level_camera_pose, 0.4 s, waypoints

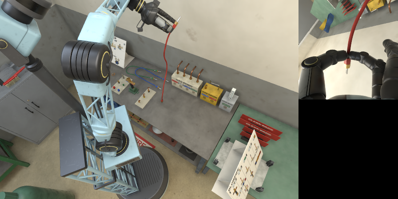R 35 548 765, 75 64 -19, -9 38 92, 1, tips 0 -14 159, 30 95 176, 0 11 161, -30 95 176. Base. Camera 1344, -13 84 53, 99 15 0
R509637441575564481491538592001t500500500i500500500m500500500r500500500 B500500500

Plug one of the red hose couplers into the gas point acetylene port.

R506637447575562479495538593000t500522485m500465472r500501500 B501500500
